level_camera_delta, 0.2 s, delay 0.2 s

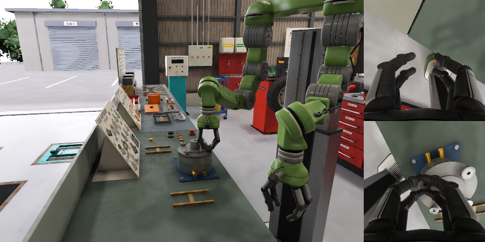R 106 396 969, 1 100 0, -99 1 12, 0, tips 19 -9 147, 18 1 143, -18 7 146, -18 -6 146. L 274 419 578, 0 100 1, -65 0 76, 37, tips 19 27 146, 18 -26 147, -18 -26 147, -18 27 146. Base. Camera 519, 0 28 96, 100 1 0

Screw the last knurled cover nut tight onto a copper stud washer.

R499489500500464500527t500488499i500520503m500520500r500485500 L500500500500500500501t500500500i500499500m500500500r500500500 B500500500
